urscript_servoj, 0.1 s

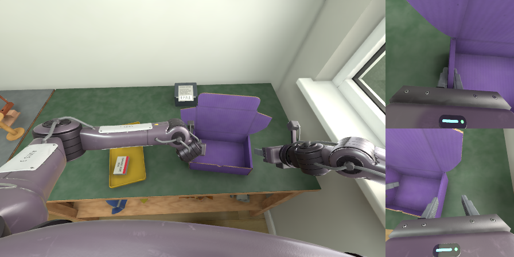R joints 82 80 -111 128 -31 -29 107, 447 -236 115, 53 20 -82, 25 -97 -7, 58. L joints 58 28 -91 98 -55 -58 140, 486 42 23, 52 0 -85, -2 -100 -1, 9. Torso joints 791. Base. Head 6 54. Camera 124 5 672, 58 6 -81, 10 -100 0
servoj([1.4277, 1.3914, -1.9298, 2.2333, -0.5462, -0.5039, 1.8604]) # right
rq_move(121) # right
servoj([1.0114, 0.4802, -1.5865, 1.7111, -0.9573, -1.0065, 2.4399]) # left
rq_move(233) # left
set_torso([0.791])
set_base([0.000, 0.000, 0.0000])
set_head([0.0981, 0.9483])

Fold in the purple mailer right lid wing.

servoj([1.4231, 1.5029, -1.9265, 2.1819, -0.4622, -0.2817, 1.6140]) # right
servoj([1.0137, 0.4789, -1.6125, 1.7020, -0.9129, -1.0087, 2.4176]) # left
rq_move(240) # left
set_base([0.000, 0.000, 0.0002])
